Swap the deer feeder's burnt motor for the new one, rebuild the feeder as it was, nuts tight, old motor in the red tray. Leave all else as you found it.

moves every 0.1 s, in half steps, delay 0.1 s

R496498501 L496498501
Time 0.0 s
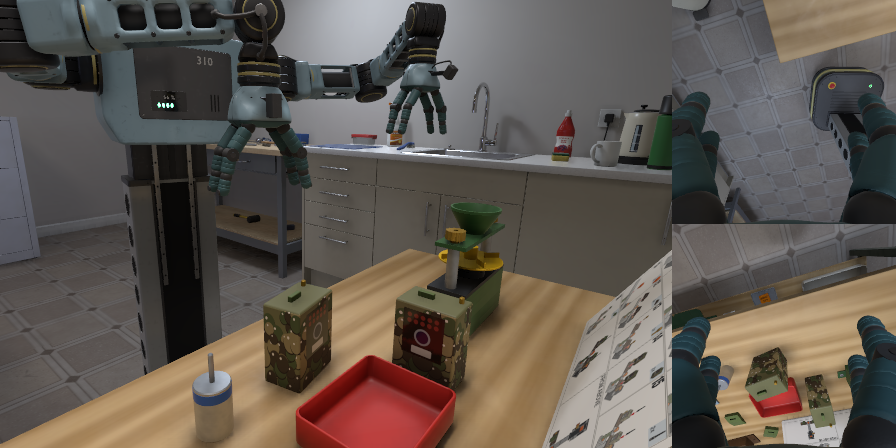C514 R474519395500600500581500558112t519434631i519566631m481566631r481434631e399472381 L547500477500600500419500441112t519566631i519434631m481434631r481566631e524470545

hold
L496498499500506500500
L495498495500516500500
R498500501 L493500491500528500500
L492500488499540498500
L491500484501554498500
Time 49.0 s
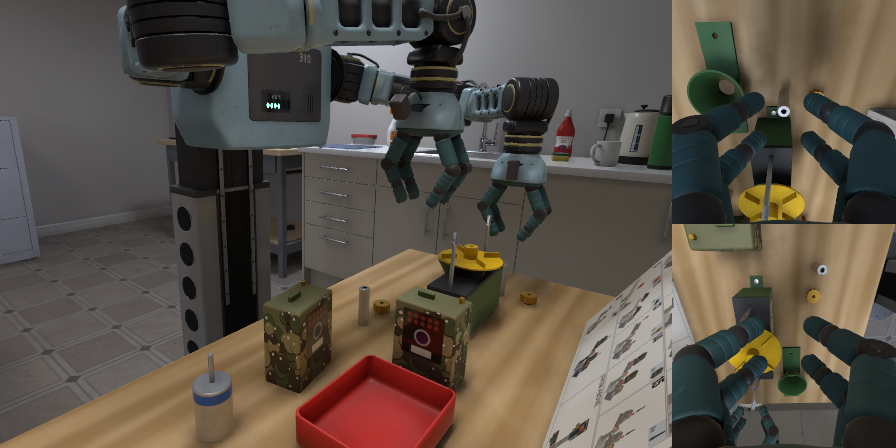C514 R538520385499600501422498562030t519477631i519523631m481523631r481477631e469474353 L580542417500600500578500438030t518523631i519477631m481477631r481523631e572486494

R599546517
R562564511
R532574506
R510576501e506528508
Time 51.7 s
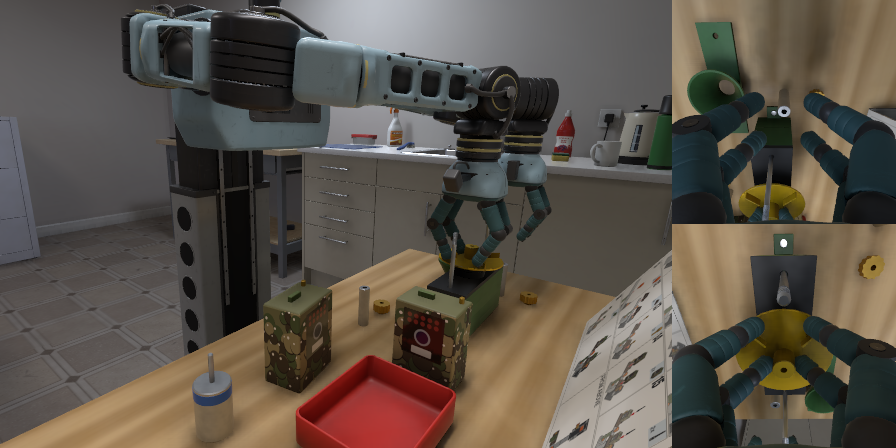C514 R551542387500600500422500562030t519477631i519523631m481516630r481484630e479482361 L580542417500600500578500438030t518523631i519477631m481477631r481523631e572486494

R499480502
R499480502
R497478500
R497476500
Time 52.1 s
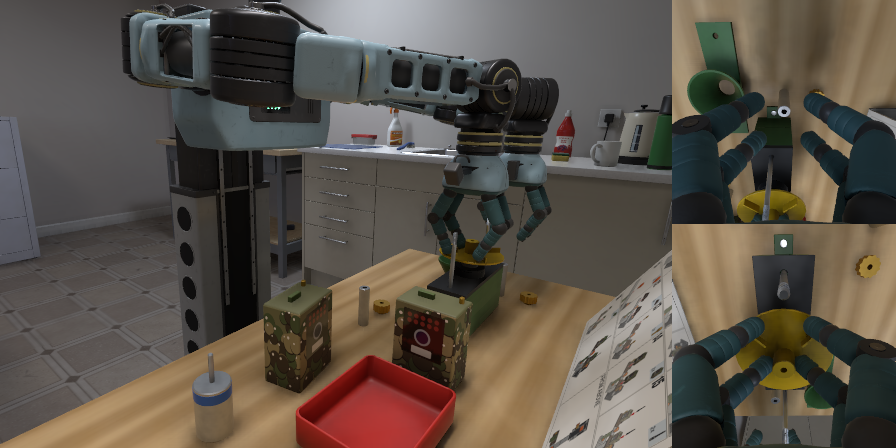C514 R551539387500600500422500562030t519477631i519523631m481516630r481484630e479481361 L580542417500600500578500438030t518523631i519477631m481477631r481523631e572486494

R497470500
R497442500
R495412503
R483400514
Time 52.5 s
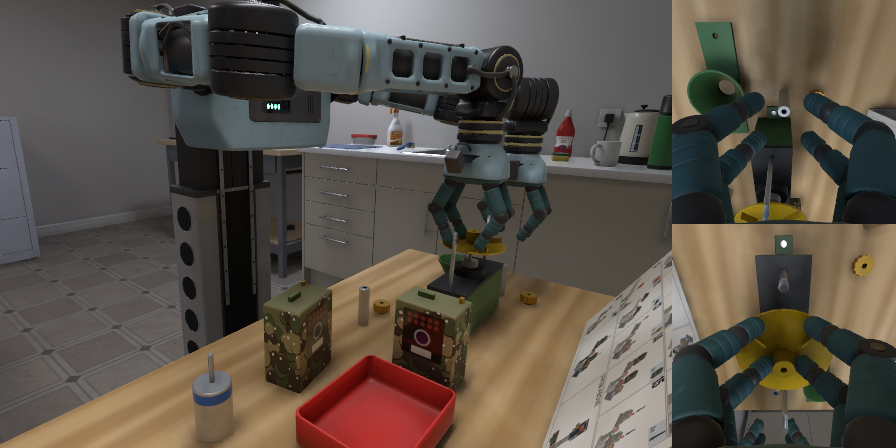C514 R551534387500600500422500563030t519477631i519523631m481516630r481484630e479478361 L580542417500600500578500438030t518523631i519477631m481477631r481523631e572486494

R464406532
R440438554e483470483
R421472572e479486482
R411506581
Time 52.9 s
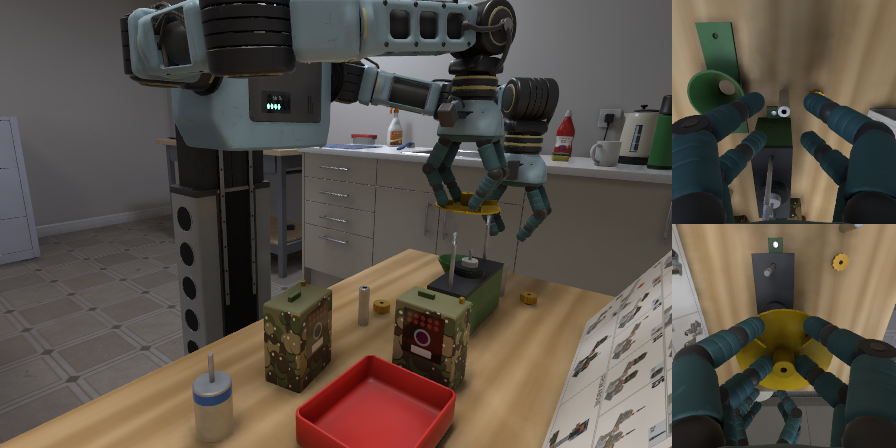C514 R546521392501600500422501563030t519477631i519523631m481516630r481484630e476473358 L580542418500600500578500438030t518523631i519477631m481477631r481523631e572486494

R406532583
R412556580
R421576572
R435596560
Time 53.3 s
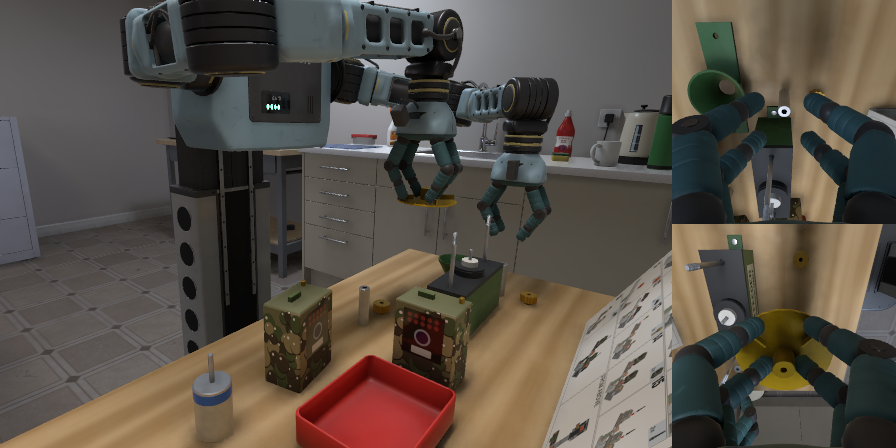C514 R533525404501600499422501563030t519477631i519523631m481516630r481484630e473477356 L580542417500600500578500438030t518523631i519477631m481477631r481523631e572486494

R448610545
R464614529
R477612520
R488602511
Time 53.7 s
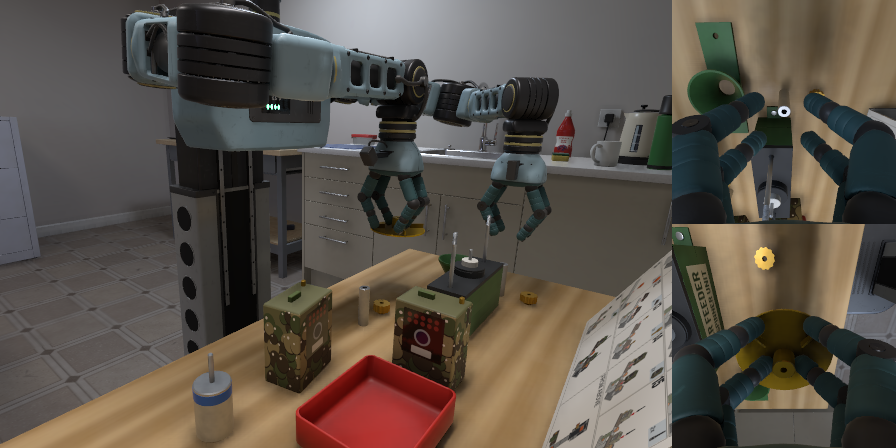C514 R525542411500600500422500563030t519477631i519523631m481516630r481484630e472485356 L580542417500600500578500438030t518523631i519477631m481477631r481523631e572486494

R492594506
R496586502
R496582502e498530509
R497574500
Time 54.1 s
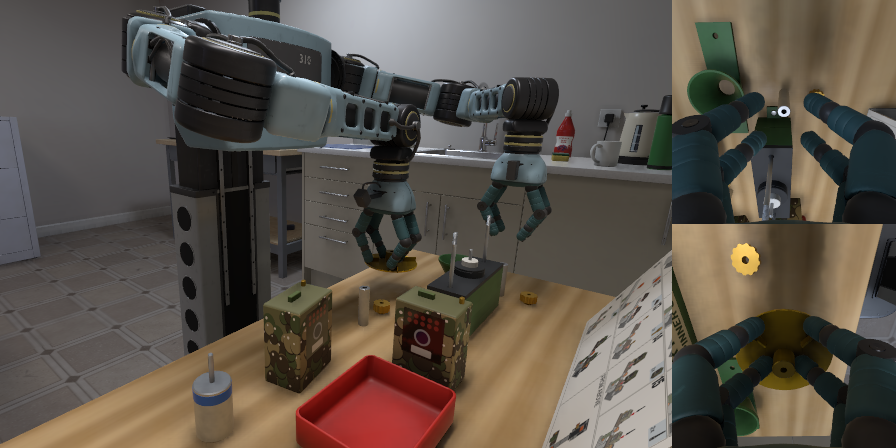C514 R524557412499600500422499563030t519477631i519523631m481516630r481484630e472492358 L580542417500600500578500438030t518523631i519477631m481477631r481523631e572486494

R497566500
R497544500
R497524500
hold
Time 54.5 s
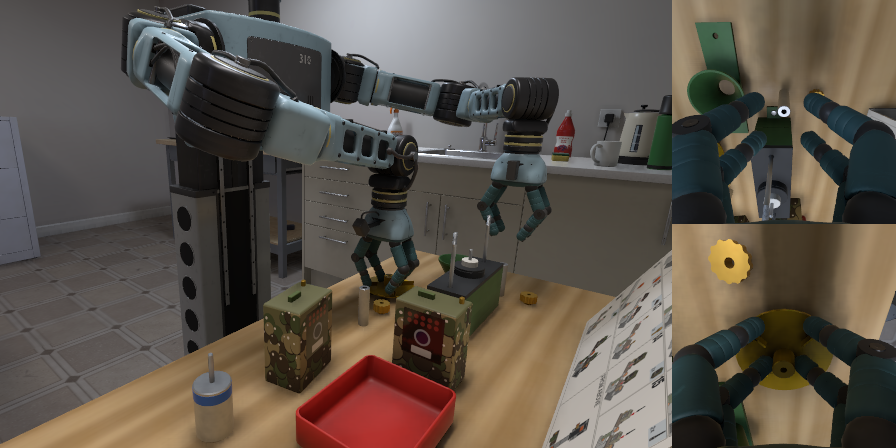C514 R524566412499600500422499563030t519477631i519523631m481516630r481484630e472495359 L580542417500600500578500438030t518523631i519477631m481477631r481523631e572486494

hold
hold
Rm500495498r500505498 Lt500506500i500494500m500494500r500506500
R499498502m500498500r500502500 Lt500517500i500483500m500483500r500517500
R499496502t500499500i500501500m500501500r500499500
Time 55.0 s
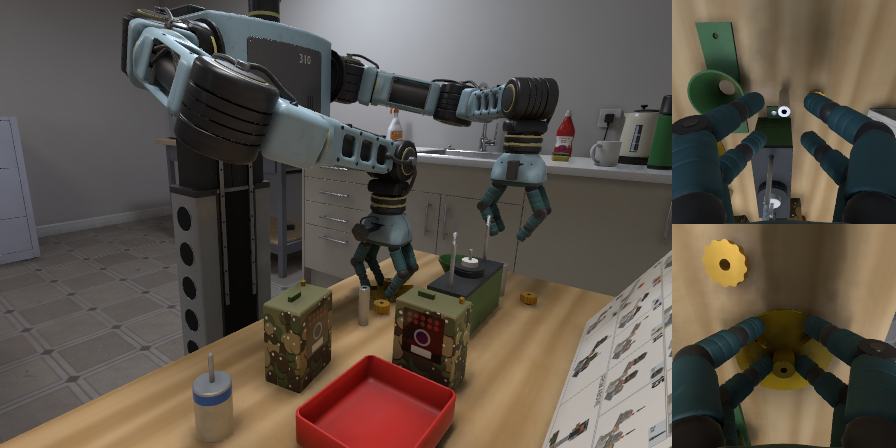C514 R524567412500600500422500563030t519477631i519523631m481516630r481484630e471495359 L580542418500600500578500438035t518526631i519474631m481474631r481525631e572486494

R499490502t500496500i500504500m500503500r500497500
R497466500t500498500i500502500r500497500
R497438500 L497496500
R497410500m500506500r500495500 L497478500
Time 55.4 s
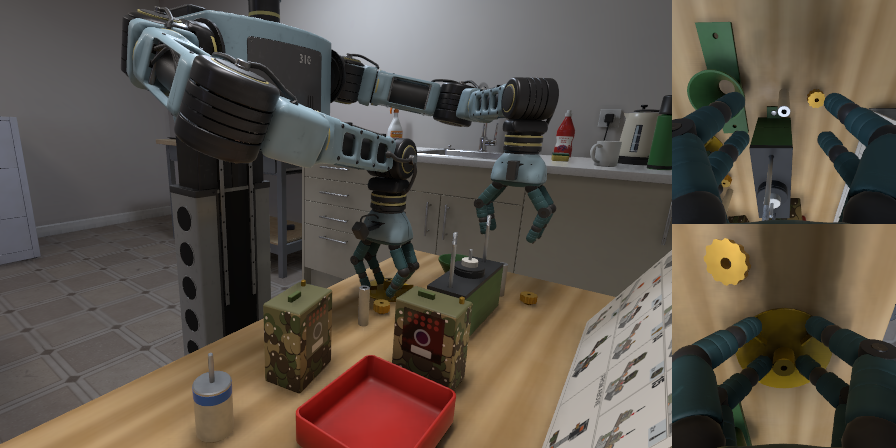C514 R524564412500600500422500563034t519475631i519525631m481519631r481481630e471493358 L580542417500600500578500438063t518540631i519461631m481461631r481539631e572486494

R497392497r500495501 L496456499
R493380486 L488422492
R488376468 L474396478
R476390439m500502500r500498500 L450394454
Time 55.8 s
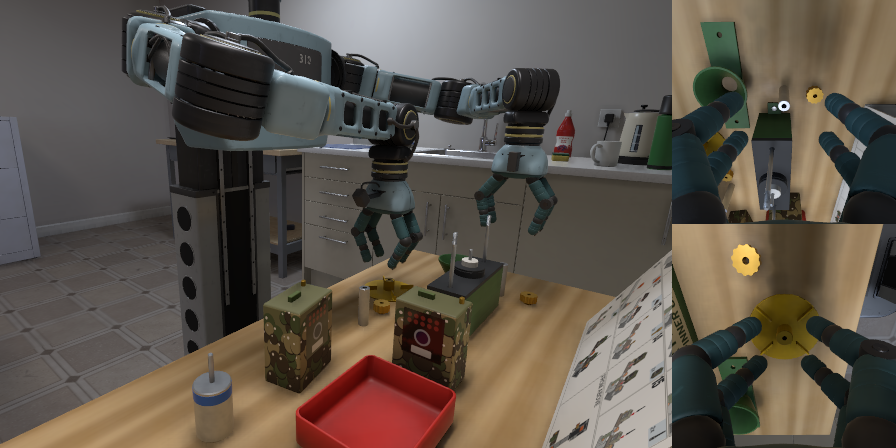C514 R524548411501600500422500563034t519475631i519525631m481524631r481476631e470486355 L580535417500600500578500438063t518540631i519460631m481460631r481539631e573483493

R464412407 L426410430e486460422
R455442381 L406440410e475472404
R450466366 L395470401e466478396
R447484360 L402508409e462500406
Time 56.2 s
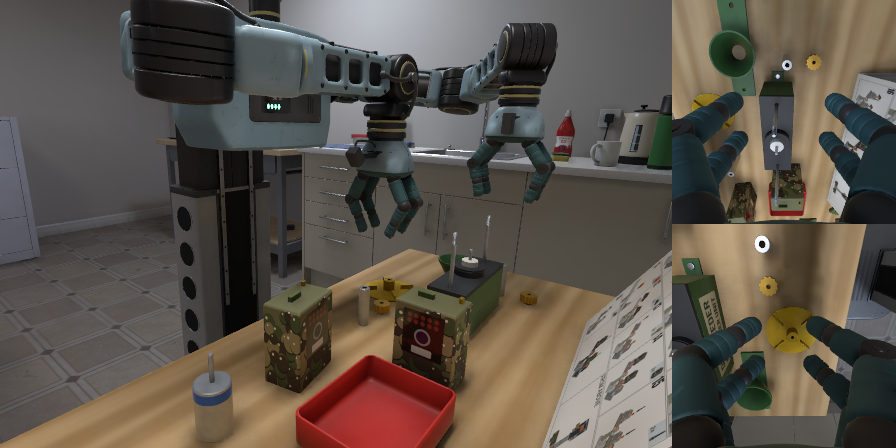C514 R519535398501600500422500563034t519475631i519525631m481525631r481475631e458480348 L569521406500600500578500438063t518540631i519460631m481460631r481539631e570478480

R448494365 L418540426
R454498383 L447566454
R464498407 L471578475
R476498442 L490584494
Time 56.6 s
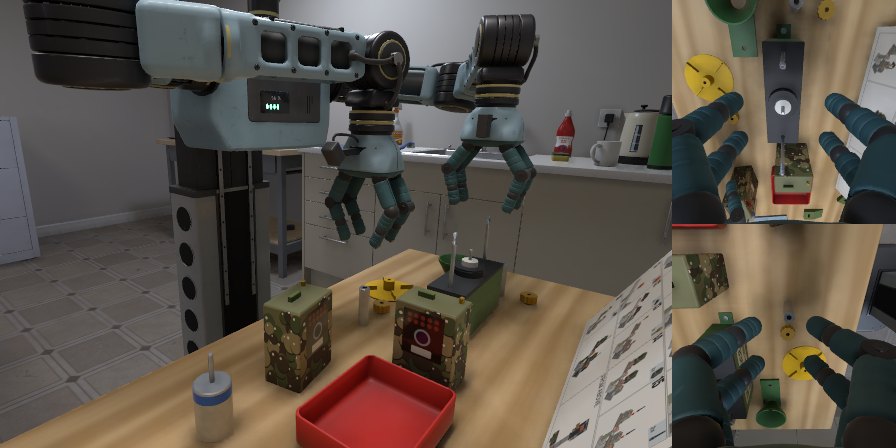C514 R512534377500600501422500562034t519475631i519525631m481525631r481475631e442479343 L557527395500600501578500438063t518540631i519460631m481460631r481539631e565481470

R488498471 L497584500
L500584503
L499584504
L499578504
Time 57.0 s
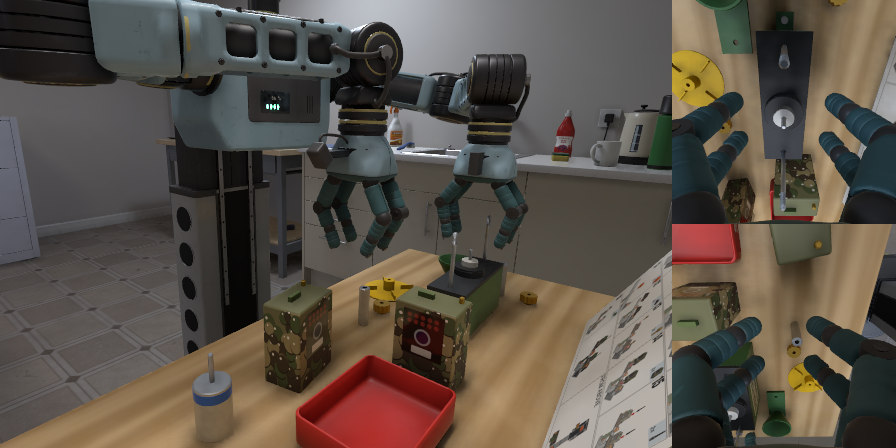C514 R510534372500600501422500562034t519475631i519525631m481525631r481475631e439479343 L557540394500600500578500438063t518540631i519460631m481460631r481539631e564487470

L497572503
L497550503
hold
L500510503
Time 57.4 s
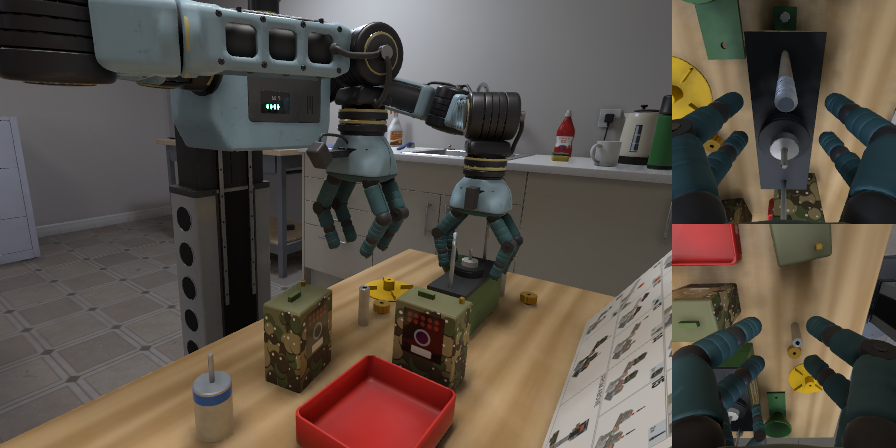C514 R510534372500600500422500563034t519475631i519525631m481525631r481475631e439479343 L557551394500600500578500438063t518540631i519460631m481460631r481539631e563491470

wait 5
L500498503
hold
hold
Lt500488500i500512500m500512500r500489500
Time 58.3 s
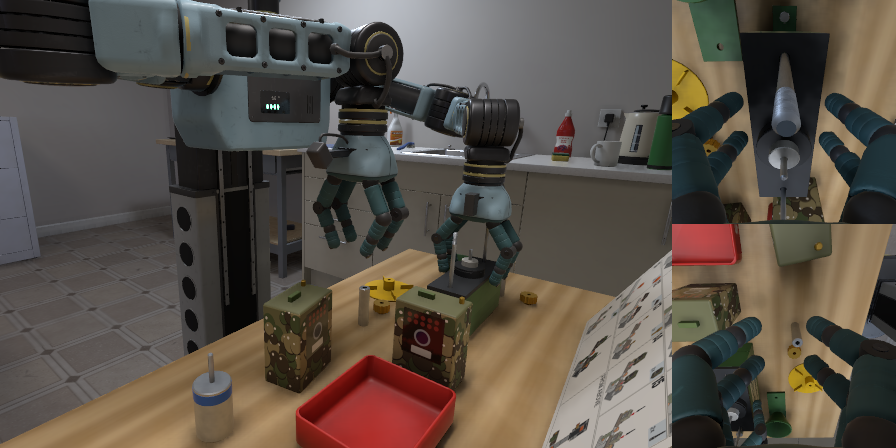C514 R510534372500600500422500562034t519475631i519525631m481525631r481475631e439479343 L557551394500600500578500438063t518540631i519460631m481460631r481539631e563491471

Lt500494500i500509500m500509500r500491500
Lt500497500i500503500m500504500r500496500
Lt500496499i500506499m500506499r500495499
Lt500485497i500520496m500520496r500480496
Lt500477494i500534489m500533490r500467490
Lt500475493i500538487m500537487r500463487
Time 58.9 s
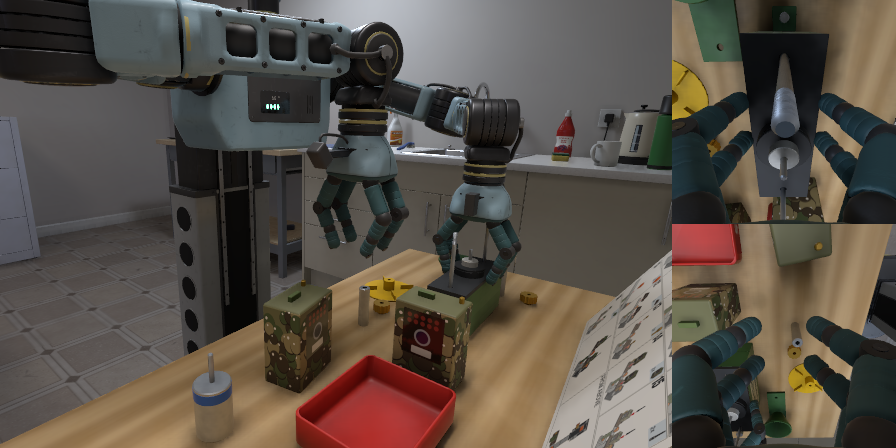C514 R510534372500600500422500563034t519475631i519525631m481525631r481475631e439479343 L557551394500600500578500438049t518532630i519466631m481467631r481532631e563491471

Li500538486m500537487
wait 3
L500470503
L500440503e507470498
L499412502e510458498
R499498502 L499400502e510450498
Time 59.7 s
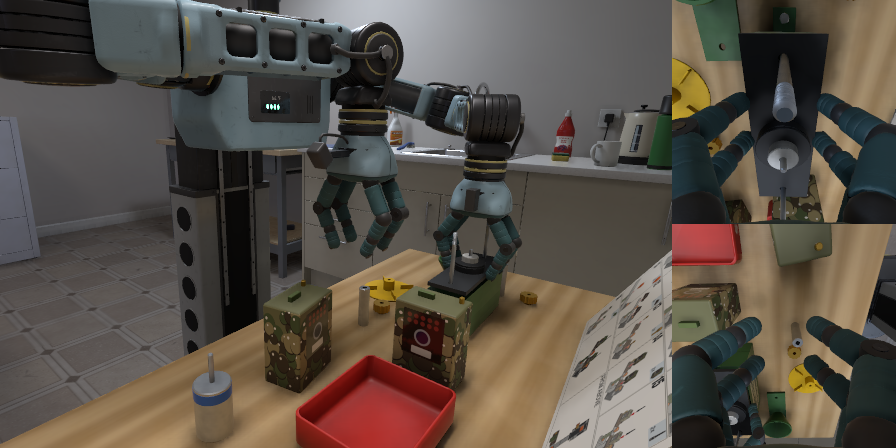C514 R510534372500600500422500563034t519475631i519525631m481525631r481475631e439478343 L557547394500600500578500438049t518532630i519466631m481467631r481532631e564488471

L497396503e507456495
R502494501 L500394506e507452498
R506472505 L511400520e512458511
R516444509e523478501 L524412539
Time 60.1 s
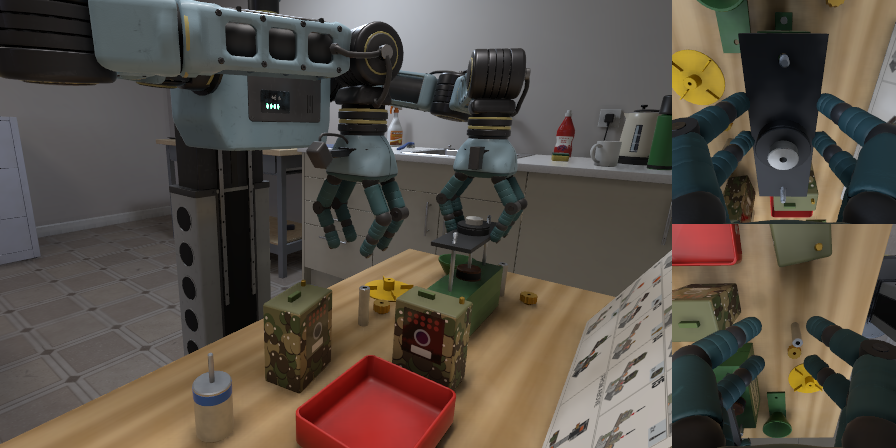C514 R510534371500600500422500562034t519475631i519525631m481525631r481475631e439478343 L557531394500600500578500438049t518532630i519467631m481467631r481532631e566481471

R541426520e553466506 L538438565
R569424534 L551464584
R597442547 L559484597
R614462555 L565494602
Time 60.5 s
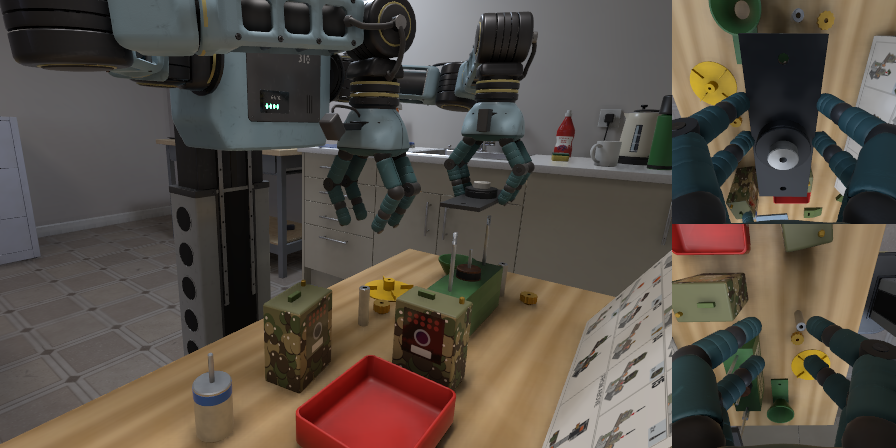C514 R516524374500600500422500562034t519475631i519525631m481525631r481475631e449474344 L563522404500600499578499438049t518532630i519467631m481467631r481532631e570478481

R623480557 L564500603
R624492558 L564500603
R624498558 L562502605
R623504557 L561504601
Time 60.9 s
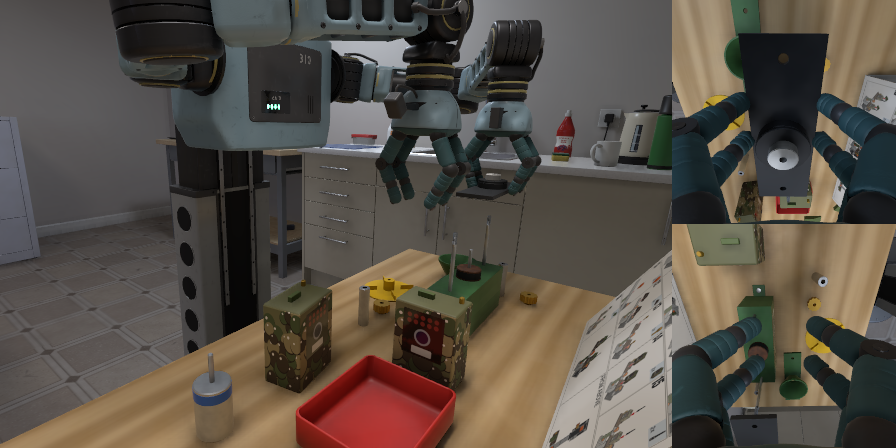C514 R535520382499600501422499563034t519475631i519525631m481525631r481475631e468473353 L573521419500600499578499438049t518532630i519467631m481467631r481532631e574479497

R607524551 L553514589
R585546540 L542524571
R553566525e547522544 L526524546
R526578512 Le499500520
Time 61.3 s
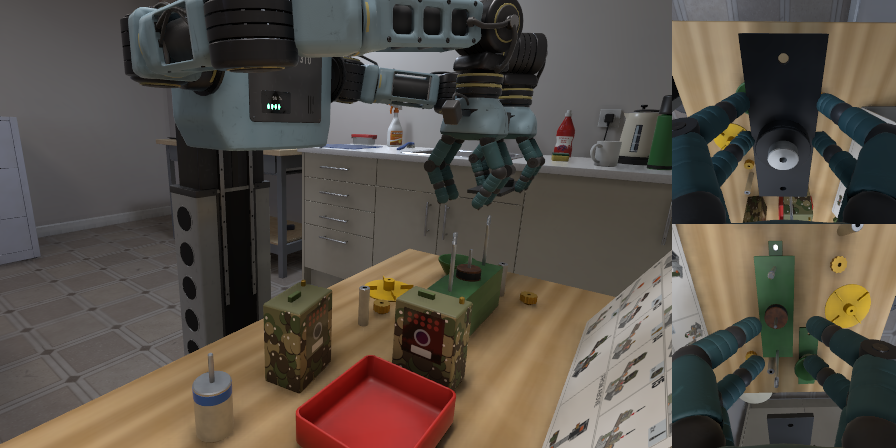C514 R552524390499600500422499562034t519475631i519525631m481525631r481475631e481474363 L581524432500600499578500438049t518532630i519467631m481467631r481532631e574480509

R509582502
R498582499
R496582499
R497580500
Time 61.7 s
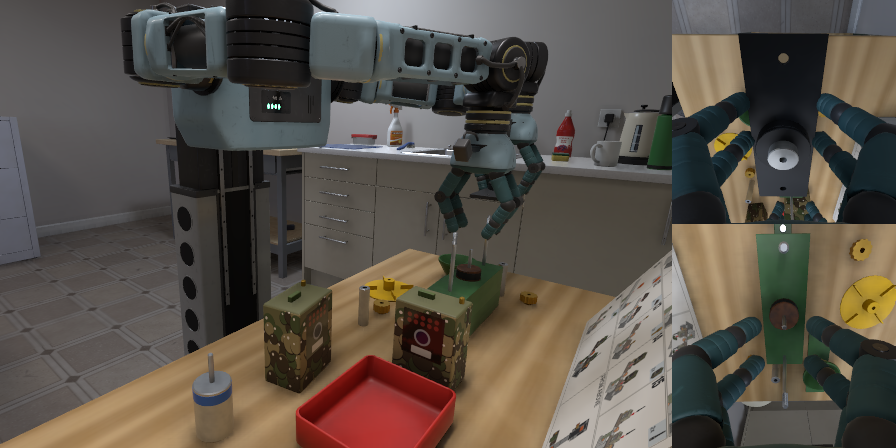C514 R554536391499600500422499563034t519475631i519525631m481525631r481475631e482479364 L582525434500600500578500438049t518532630i519467631m481467631r481532631e573479510

R497576500
R497568500
R496546499
R497526500
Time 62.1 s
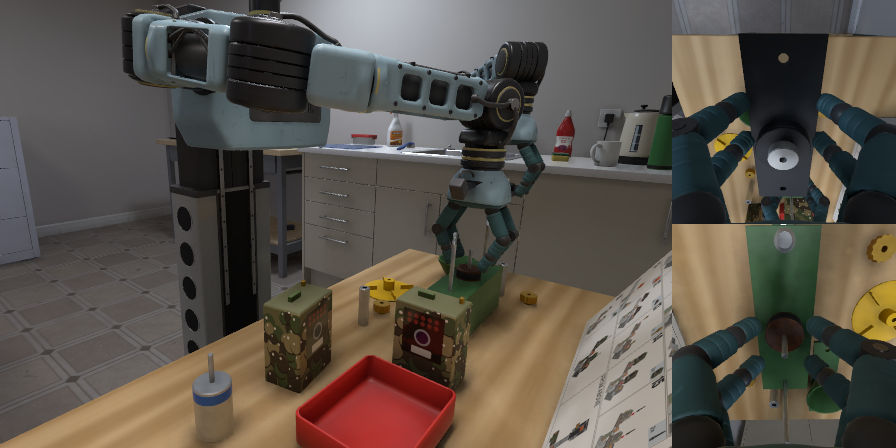C514 R554548391499600500422499562034t519475631i519525631m481525631r481475631e482484365 L582525434500600500578500438049t518532630i519467631m481467631r481532631e573479510

hold
hold
hold
hold
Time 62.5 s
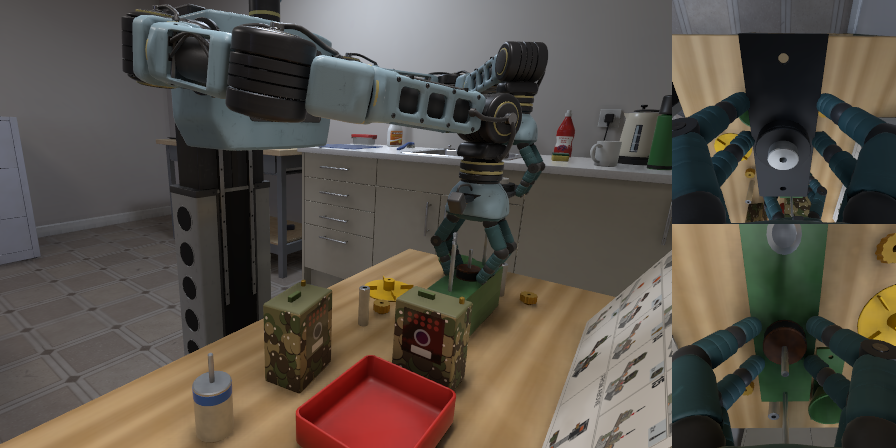C514 R554550391500600500422500563034t519475631i519525631m481525631r481475631e482485366 L582525434500600500578500438049t518532630i519467631m481467631r481532631e573479510

hold
hold
R496498499 L496498499
L494498498
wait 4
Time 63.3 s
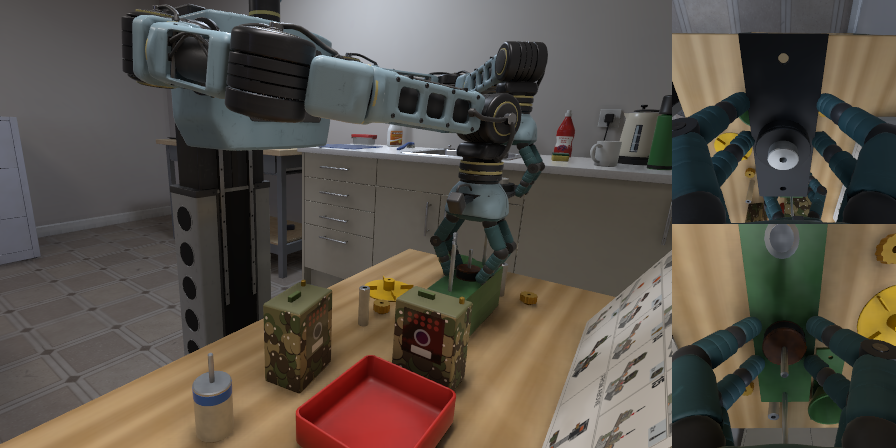C514 R554550391500600500422500562034t519475631i519525631m481525631r481475631e482485365 L582525434500600500578500438049t518532630i519467631m481467631r481532631e573479509

Rt500512500i500488500m500489500r500511500
hold
Rt500512500i500488500m500489500r500512500
Rt500499500i500497500m500496500r500505500
Rt500503499i500495498m500497499r500503499
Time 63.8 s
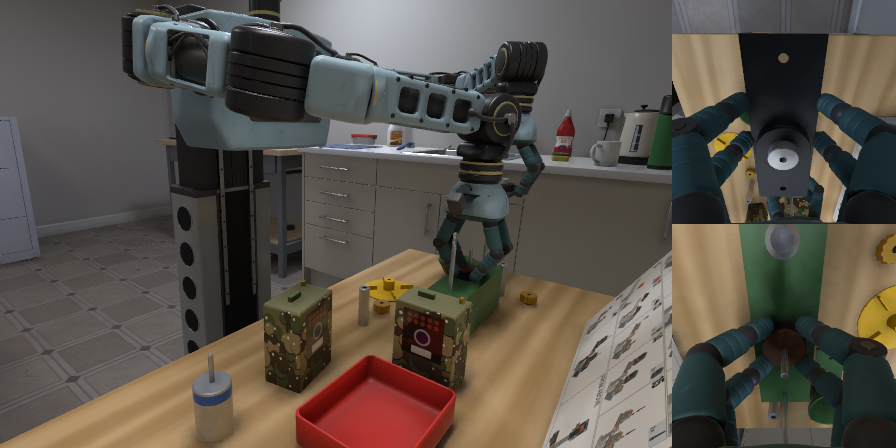C514 R554550391500600500422500563014t519485632i519516632m481517631r481484631e482485365 L582525434500600500578500438049t518532630i519467631m481467631r481532631e574479509

Rt500508496i500487494m500489495r500511495
Rt500511496i500484493m500485494r500514494
Rr500514494
Rm500487495
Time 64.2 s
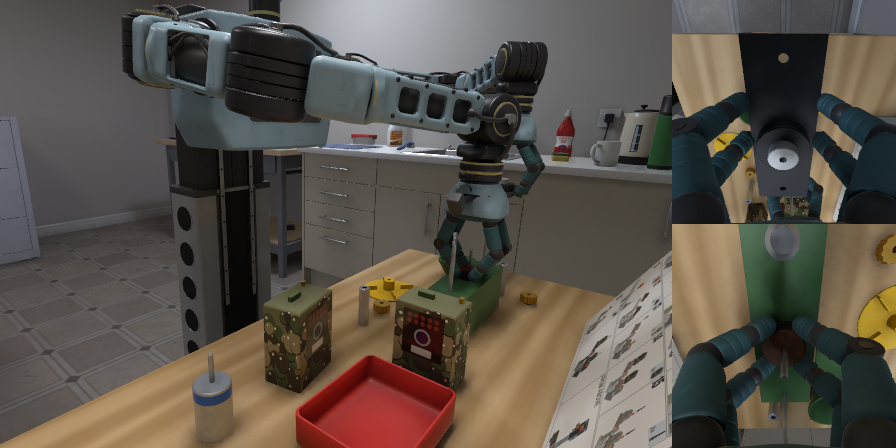C514 R554550391500600500422500563010t519487630i519514631m481515630r481485631e482485365 L582525434500600500578500438049t518532630i519467631m481467631r481532631e574479509

hold
hold
R497470500
R497440500
R497410500
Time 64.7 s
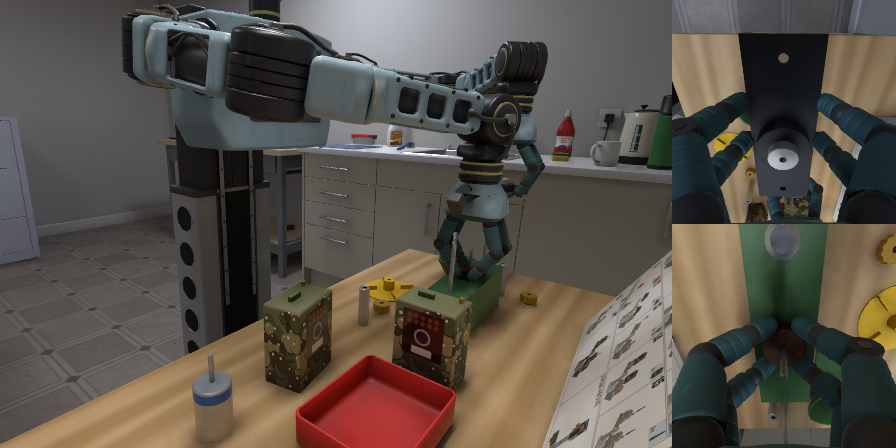C514 R554549391500600500422500562010t519487630i519514631m481514630r481486630e482484365 L582525434500600500578500438049t518532630i519467631m481467631r481532631e573479509

R497394500 L497498500
R496388499t499509496i500485493m500486494r500515493
R497384500t499510496i500483492m500484493r500517492e504442498
R497384500t499511495i500481491m500482492r500519491
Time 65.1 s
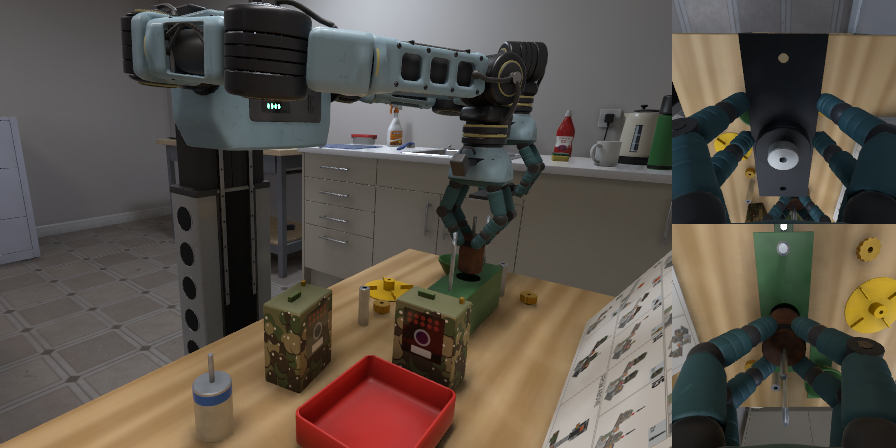C514 R554533391500600500422500563010t519488630i519513630m481514630r481486630e482477364 L582525434500600500578500438049t518532630i519467631m481467631r481532631e574479509

R494386495
R480394474
R462406449
R440436416
